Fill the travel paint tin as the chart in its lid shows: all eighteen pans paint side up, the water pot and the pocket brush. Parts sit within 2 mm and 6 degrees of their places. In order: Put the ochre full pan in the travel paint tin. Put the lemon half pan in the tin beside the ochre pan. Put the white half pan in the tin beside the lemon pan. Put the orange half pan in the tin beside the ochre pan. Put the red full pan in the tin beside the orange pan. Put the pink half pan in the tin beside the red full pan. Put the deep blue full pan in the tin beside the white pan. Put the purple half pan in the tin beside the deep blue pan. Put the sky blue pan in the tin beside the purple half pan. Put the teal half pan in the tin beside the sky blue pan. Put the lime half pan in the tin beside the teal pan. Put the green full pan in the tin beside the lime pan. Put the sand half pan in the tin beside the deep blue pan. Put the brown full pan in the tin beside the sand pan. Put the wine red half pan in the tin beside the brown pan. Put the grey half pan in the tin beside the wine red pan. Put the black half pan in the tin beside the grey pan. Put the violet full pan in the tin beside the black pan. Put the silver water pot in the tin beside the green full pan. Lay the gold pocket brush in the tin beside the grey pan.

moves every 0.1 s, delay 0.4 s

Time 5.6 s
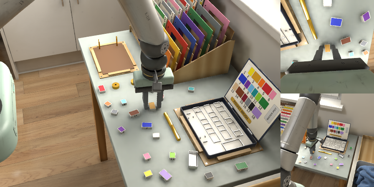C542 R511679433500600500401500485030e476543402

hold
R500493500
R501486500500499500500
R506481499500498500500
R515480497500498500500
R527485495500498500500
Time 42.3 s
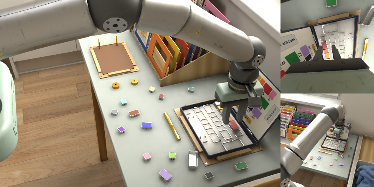C542 R564670408502600500401502487031e489565383

R467500486500519501500
R467499487500519501500
R467499487500518501500
R467500486500518500500
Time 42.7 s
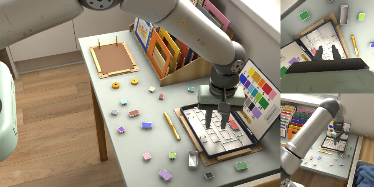C542 R548670402501600500402501519031e483553381

R467500487500519500500
R467500487500519501500
R467500487500518501500
R467500487500518501500
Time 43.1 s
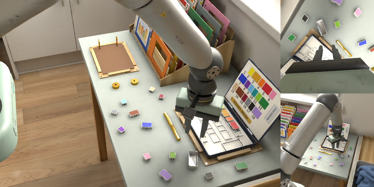C542 R535670396501600500410501543031e477543381

R468500487500518501500
R469500487500518500500
R473502489500519500500
R478505492500519501500
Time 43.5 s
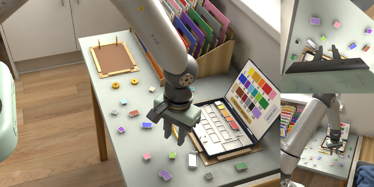C542 R520670390501600500426501567031e471536381

R485507494500516501500
R491508496500513500500
R495507498500508500500
R498505499500504500500
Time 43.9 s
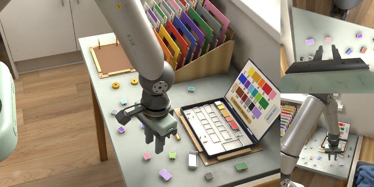C542 R509671386500600500448500585031e468532382

R500503500
hold
hold
hold
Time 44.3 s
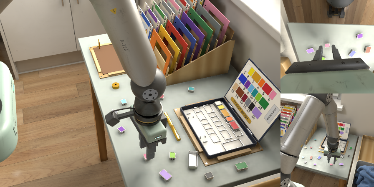C542 R506674384500600500460500592031e469533383

R500505500
R499510500
R499511500
R500509501
R501506500
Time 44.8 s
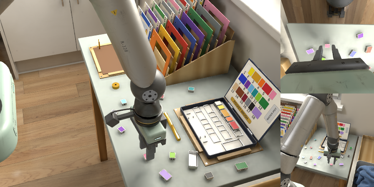C542 R506674384500600500460500592031e470533383

R500503500
hold
R500500500500501500486
hold
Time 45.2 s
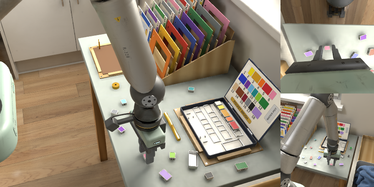C542 R506679385500600500460500592031e472536383

hold
hold
hold
hold
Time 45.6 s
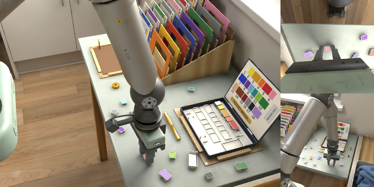C542 R506679384500600500461500592018e472536383

R500493500500498500500
R501486500500496500500
R505481502500490500500
R511480504500485500500
R520485505500482500500
R528492508500481500500
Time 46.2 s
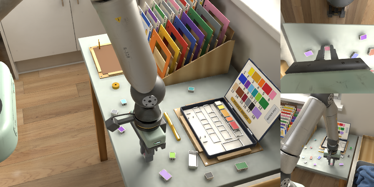C542 R506676384500600500458500591019e470534383

R534497510500481500500
R536499511500481500500
R537500511500481500500
R537500511500481500500
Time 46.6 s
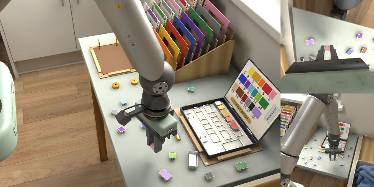C542 R516670388500600500433500575019e469533381

R537500511500482499500
R537500511500482499500
R537500511500481499500
R537501511500481499500
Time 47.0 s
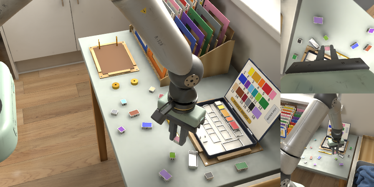C542 R530669392500600500417500555019e475540379

R537501511500481499500
R537500511500481500500
R536500511500481500500
R535500510500481499500
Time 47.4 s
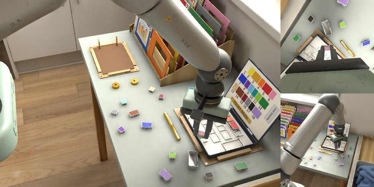C542 R549670397501600500403501526019e482550379

R531500509500481499500
R525501508500482499500
R518504505500483499500
R511507503500484499500
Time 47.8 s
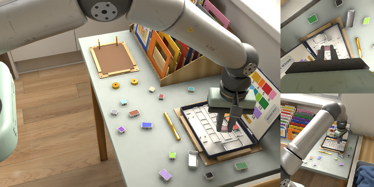C542 R564669402501600500400501497019e488563380

R505508501500489499500
R501508501500495500500
R500505500
R500504500
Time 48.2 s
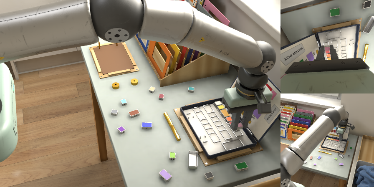C542 R571671404501600500403501474019e491573382

hold
hold
hold
R500503500
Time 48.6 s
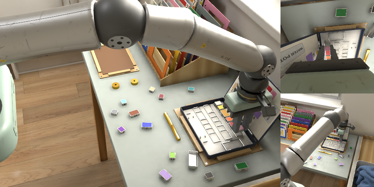C542 R571674404501600500405501470019e492576382

R500507500500500499500
R500508500
R500507500
hold
hold
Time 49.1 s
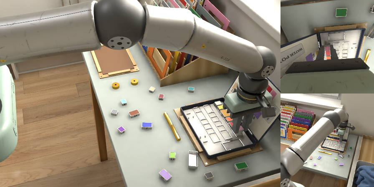C542 R571675404502600500405502470019e492576382

R500500500
hold
R500500500500500500504
hold
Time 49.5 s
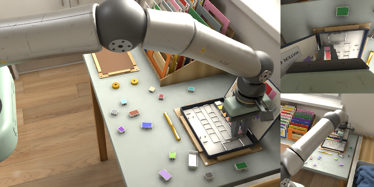C542 R571677404502600500405502470019e492577382

R500499500
R500494500
R499488500500499500500
R494484501500494500500
R488484502500489501508
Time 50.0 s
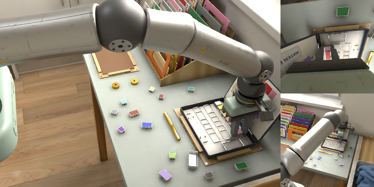C542 R571677404502600500405502470023e492577382

R478490503500484501500e492477487
R469497504500482500500
R462499505500481500500
R458499506500480501500
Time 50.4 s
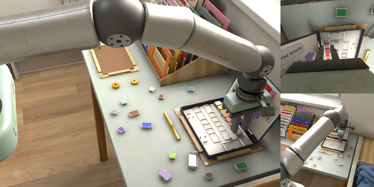C542 R569672404502600500407502464023e491571381

R456500505500481501500
R456500506500481501500
R456500506500481501500
R456500506500481501500
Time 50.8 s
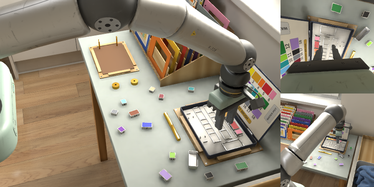C542 R553670407501600501423502437031e485558375

R455500506500481500500
R456500506500481500500
R458500506499481501500
R461501505499480501500
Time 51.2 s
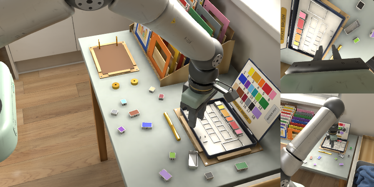C542 R533670409501600501444501417031e479548373

R467503505500480500500
R475506503500482500500
R484508502500485501500
R491508501500489501500
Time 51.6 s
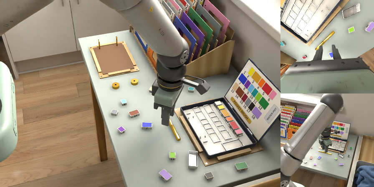C542 R517670411500600500467500405031e474540373

R496506500500494500500
R499504501
R500502500
hold
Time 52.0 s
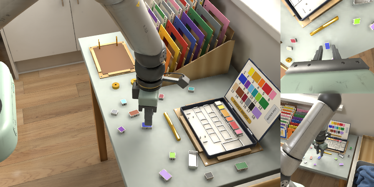C542 R507673413500600500494500400031e474539374

hold
hold
R501506500
R501511500
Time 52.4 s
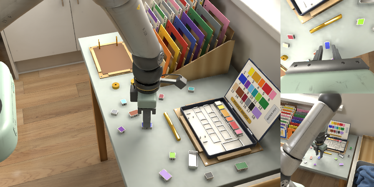C542 R506674413500600500496500400031e474540374

R500511500
R500508500
R500505500
R500503500
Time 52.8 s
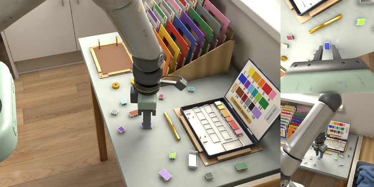C542 R507677413500600500496500400031e476542375

hold
hold
R500500500500500500486
hold
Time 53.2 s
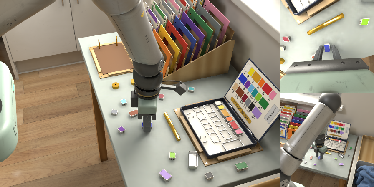C542 R507679413500600500496500400031e477543376

hold
hold
hold
hold
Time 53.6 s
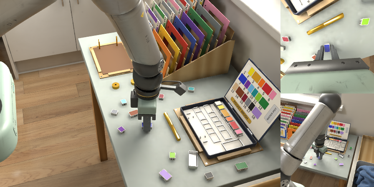C542 R507679413500600500496500400018e477543376

R500493500500501500500
R501486500500503500500
R504481501500509500500
R509480503500514501500
R517484506500516500500
R524492508500517500500
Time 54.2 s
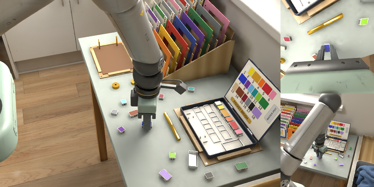C542 R507676413500600500494500400019e475541375

R528497510500518500500
R530500510500518500500
R531500510500517500500
R530500511500517500500
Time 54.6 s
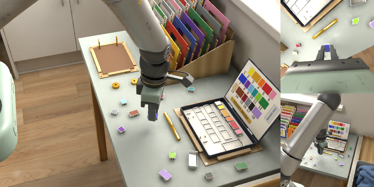C542 R515670416500600500468500405019e474540375

R530500511500517500500
R531500511500518500500
R531500510500518500500
R531500511500517499500
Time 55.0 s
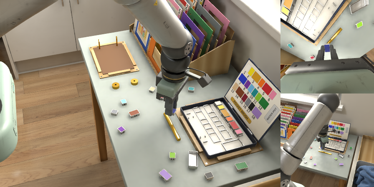C542 R528670420500600500443500418019e479545380

R530500511500517499500
R529500510500517500500
R526501509500517500500
R521502507500517500500
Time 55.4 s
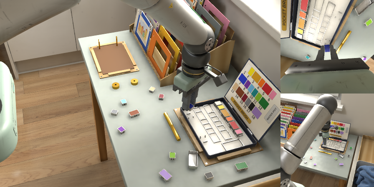C542 R541669424500600500426500433019e483553385

R514504505500517500500
R509507502500515499500
R504509501499510499500
R501507500
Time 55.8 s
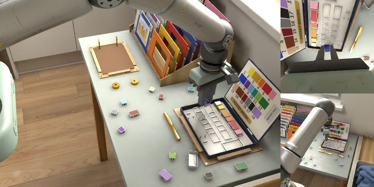C542 R552670428499600500411500455019e487561391

R500505501500501500500
R500504500
hold
hold
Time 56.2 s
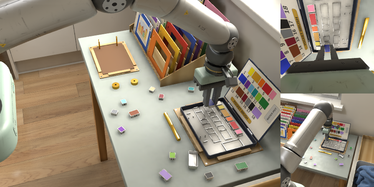C542 R554673429500600500405500469019e488564394

hold
R500503500
R499506500
R499508500
R500507500
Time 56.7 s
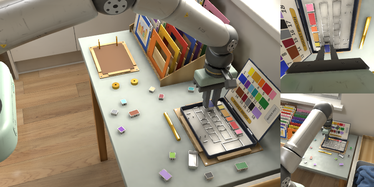C542 R554674429500600500405500470019e488564394

hold
R500501500
hold
hold
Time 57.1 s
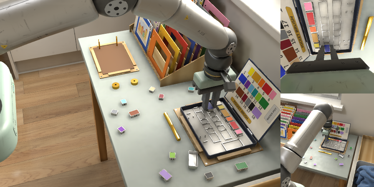C542 R554677429500600500405500470019e489566394

R500500500500500500504
hold
hold
hold
hold
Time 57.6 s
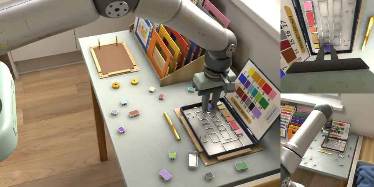C542 R554677429500600500405500470022e489566394

R500494500
R499488499500501500500
R494483498500506500500
R488483496500511500508
R478489493500515500500
R469497490500518500500
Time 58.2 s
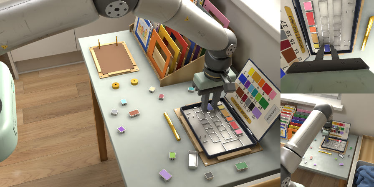C542 R554676429500600500405500470023e488564394

R461500488500519500500
R456500487500518500500
R455500486500518501500
R455500486500519501500
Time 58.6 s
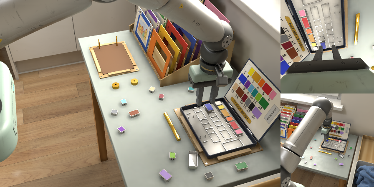C542 R545670426500600500400500491031e483553393

R455500486500519500500
R455499486500518500500
R455500486500518501500
R455500487500519501500
